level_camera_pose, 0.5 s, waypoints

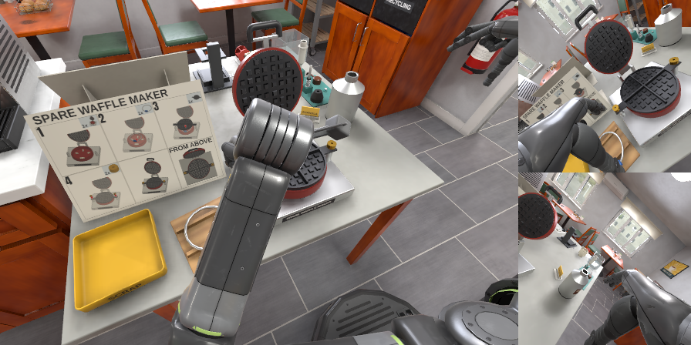R 515 277 577, -14 93 33, -51 -36 78, 96, tips 15 -12 123, 24 105 124, 6 106 125, -10 40 66, -22 39 60. L -4 373 300, 0 100 0, 32 0 -95, 96, tips 15 12 123, 24 -105 124, 6 -106 125, -10 -40 66, -21 -39 60. Base. Camera 1394, 0 77 64, 100 0 0
R629569394486593533449464578096t500500500i500500500m500500500r500500500l500500500 L499593325500600500532500405096t500500500i500500500m500500500r500500500l500500500 B500500500

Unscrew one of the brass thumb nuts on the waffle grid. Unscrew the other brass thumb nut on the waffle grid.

R643578381500600500468500595096m499500500
